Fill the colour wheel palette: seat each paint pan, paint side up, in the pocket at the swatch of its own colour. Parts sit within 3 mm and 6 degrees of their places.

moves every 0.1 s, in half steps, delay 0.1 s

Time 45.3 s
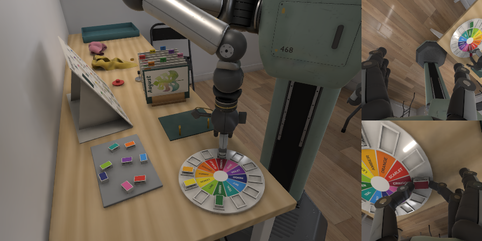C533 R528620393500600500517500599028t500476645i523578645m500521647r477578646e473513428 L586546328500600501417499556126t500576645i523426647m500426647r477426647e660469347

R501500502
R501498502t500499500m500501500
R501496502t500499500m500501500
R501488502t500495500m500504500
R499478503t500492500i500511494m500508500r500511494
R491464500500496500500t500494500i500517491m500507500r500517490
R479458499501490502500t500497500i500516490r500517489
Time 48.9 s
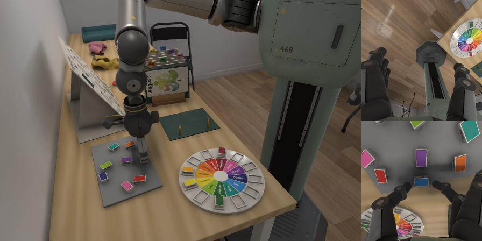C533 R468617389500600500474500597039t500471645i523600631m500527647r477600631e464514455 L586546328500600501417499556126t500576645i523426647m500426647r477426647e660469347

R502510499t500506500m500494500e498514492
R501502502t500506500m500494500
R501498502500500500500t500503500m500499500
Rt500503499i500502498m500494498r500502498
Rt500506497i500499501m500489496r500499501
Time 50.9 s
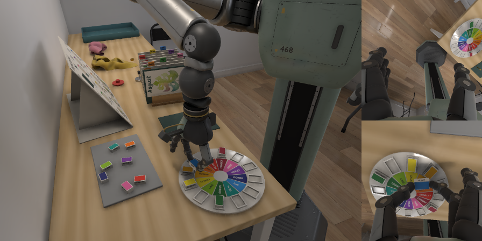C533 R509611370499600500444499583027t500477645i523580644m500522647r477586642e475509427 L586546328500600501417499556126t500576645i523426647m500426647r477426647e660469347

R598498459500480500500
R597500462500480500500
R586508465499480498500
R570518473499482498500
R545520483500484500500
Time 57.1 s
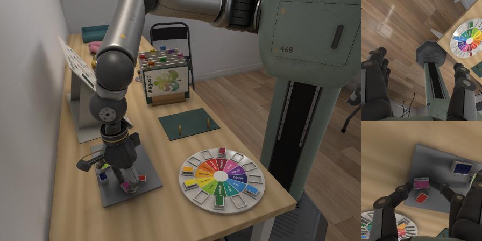C533 R461619361500600500431500572033t500474645i523601631m500525647r477602629e472517429 L586546328500600501417499556126t500576645i523426647m500426647r477426647e660469347

Rt500503500m500494500
Rt500503499m500495498
Rt500506498i500496503m500490496r500495504
R501496502t500507497i500494505m500489495r500494505
R501488502t500508497i500494505m500488496r500494505
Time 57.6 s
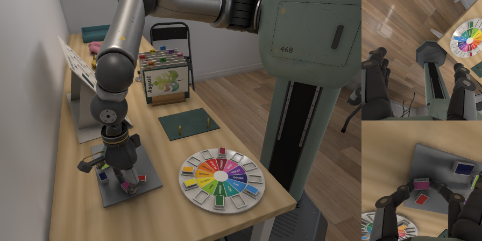C533 R461620361500600500431500572027t500477645i523600631m500521647r477600631e472518429 L586546328500600501417499556126t500576645i523426647m500426647r477426647e660469347

R503476501501502502500i500494505m500489497r500494505
R511464503501512502500i500494505r500493505
R522458509500522500500i500493505r500493505
R538466517500530500500t500507498i500493504r500493504
R556480521500536500500r500493504
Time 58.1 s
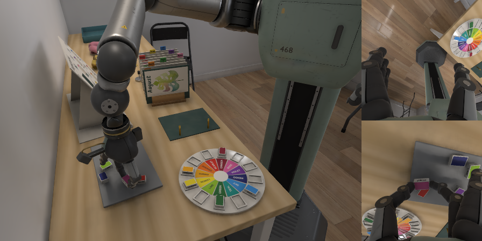C533 R464612362500600500439500579027t500477645i523591639m500521647r477590638e471514432 L586546328500600501417499556126t500576645i523426647m500426647r477426647e660469347

R569492525500538500500i500495503r500493504
R577498528499538498500i500493504r500493504
R583500530499538498500i500493504r500493504
R584498529500538500500e499500503
R582498528502538499500e504492495
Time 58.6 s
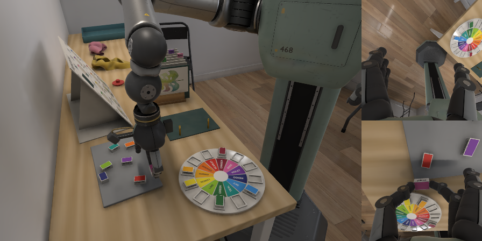C533 R481611368500600500467500594027t500477645i523582643m500521647r477581644e469515436 L586546328500600501417499556126t500576645i523426647m500426647r477426647e660469347

R582498528501536497500e505492493
R583500530499538498500e509482491
R583500530500538500500e511484483
R583500530502538499500e511492478
R583498530501538497500
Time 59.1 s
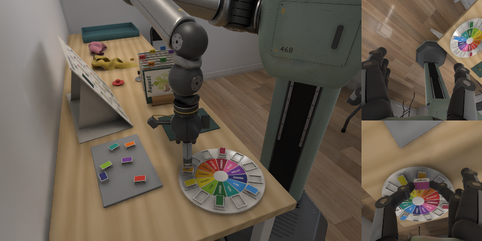C533 R503611376499600500502500600027t500477645i523580644m500521647r477578645e471511435 L586546328500600501417499556126t500576645i523426647m500426647r477426647e660469347

R582498528499538498500
R580500529500538500500
R581500531502538499500
R580500529502538499500
R569508525500538500500e523504457
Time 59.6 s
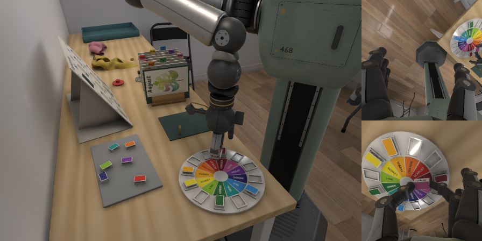C533 R527611384500600501540500592027t500477645i523580644m500521647r477578645e476512424 L586546328500600501417499556126t500576645i523426647m500426647r477426647e660469347

R556518521499538498500e521510462
R539520514499532498500
R522516509502524499500
R510510506502514499500
R502506504
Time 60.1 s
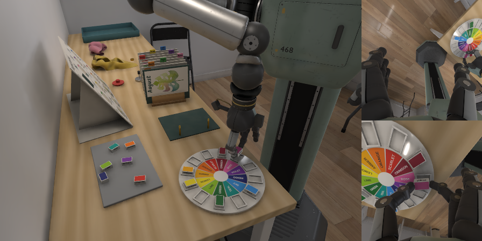C533 R538615388500600501563500578027t500477645i523580644m500521647r477578645e479514417 L586546328500600501417499556126t500576645i523426647m500426647r477426647e660469347

hold
hold
R501498502
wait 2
R501504502
R502508504497498499500
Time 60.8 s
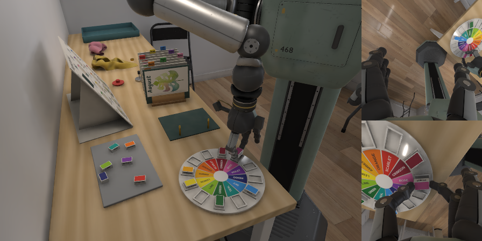C533 R538616388500600501565499576027t500477645i523580644m500521647r477578645e479515417 L586546328500600501417499556126t500576645i523426647m500426647r477426647e660469347

R502510504
R502508504
R501510502
R501510502
R501508502
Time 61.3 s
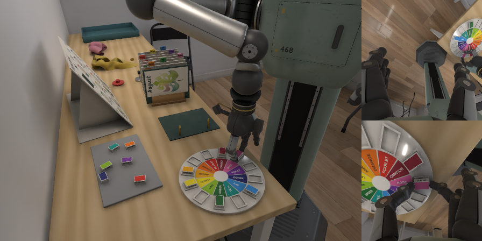C533 R539619388500600500564500577027t500477645i523580644m500521647r477578645e479517417 L586546328500600501417499556126t500576645i523426647m500426647r477426647e660469347

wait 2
Rt500506498i500499500m500490497
Rt500502499m500496499
Rt500499500i500501500m500501500
Ri500501500
Rt500499500m500501500
R501496502t500499500m500501500
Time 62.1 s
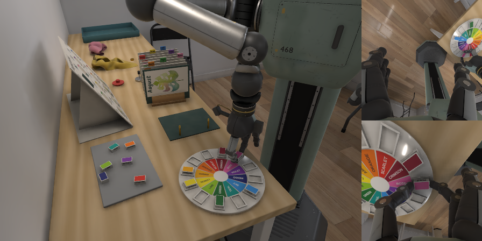C533 R539620388500600500564500577030t500476645i523581644m500523647r477578645e479518416 L586546328500600501417499556126t500576645i523426647m500426647r477426647e660469347

R501486502t500498500m500502500
R499476503t500494500i500505497m500506500r500506497
R490466503501504502500t500493500i500512493m500506500r500514492
R477460507501510502500i500517489r500517489
R456470511500514500500i500515489r500516489
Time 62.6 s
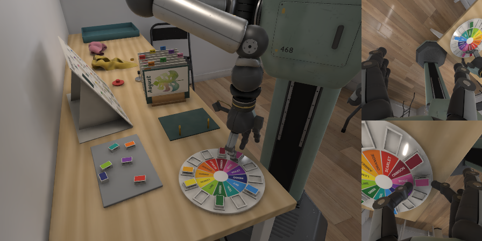C533 R538615388500600500565500576039t500471645i523585642m500528647r477584643e479514418 L586546328500600501417499556126t500576645i523426647m500426647r477426647e660469347

R433484514500516500500i500509493r500511491e469476567
R415494519500518500500i500506495r500507494e469472579
R404496520498518501500i500504497e466488587
R403498521500516500500r500503498
R401498522500516500500i500501499
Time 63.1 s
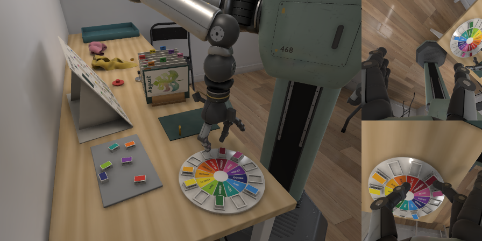C533 R517611393500600500577500564044t500468645i523602630m500530647r477601630e468510442 L586546328500600501417499556126t500576645i523426647m500426647r477426647e660469347

R403498521501516502500
R403498521501518502500
R403498521501518502500i500502498e487512567
R403498521499516503500e493510560
R403498521498514501500e497510551
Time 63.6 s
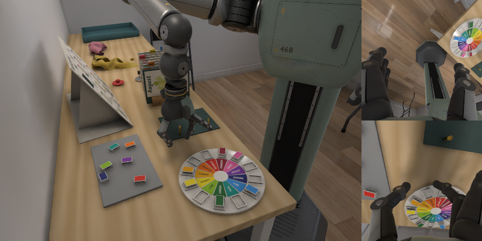C533 R492611397501600501585499553044t500468645i523601631m500530647r477603629e464514459 L586546328500600501417499556126t500576645i523426647m500426647r477426647e660469347

R403498521500512500500e496514545
R403498521e498514535
R406500519e498508528
R419510517499500503500
R435520513
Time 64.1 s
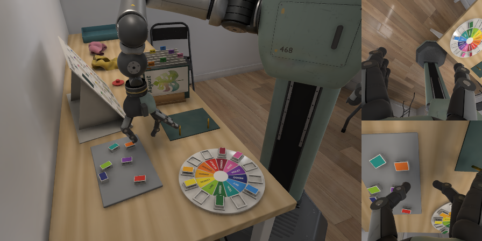C533 R466611403501600500589499546044t500468645i523601631m500530647r477603629e463517472 L586546328500600501417499556126t500576645i523426647m500426647r477426647e660469347

R455522509
R476516506
hold
R501500502
hold
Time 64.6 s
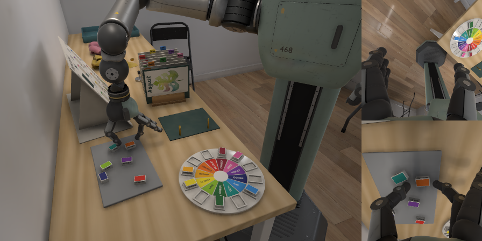C533 R455616405501600500589499546044t500468645i523601631m500530647r477603629e463520473 L586546328500600501417500556126t500576645i523426647m500426647r477426647e660469347

hold
R504504500t500502500i500502498m500497500
R506512499t500505500m500494500
R506516499
R504516500t500505500i500502498m500494500
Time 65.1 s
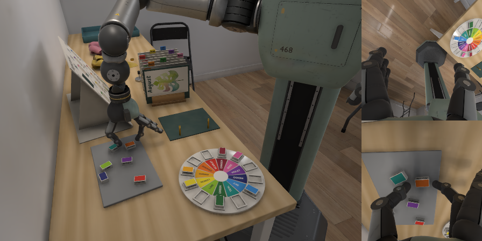C533 R455618405500600500589500546040t500470645i523601631m500527647r477603629e463520473 L586546328500600501417499556126t500576645i523426647m500426647r477426647e660469347

R503508501t500505500m500494500
Rt500505500m500494500
R503498501t500505500m500494500
Rt500502499m500496498
Rt500505498i500500499m500491496r500498502
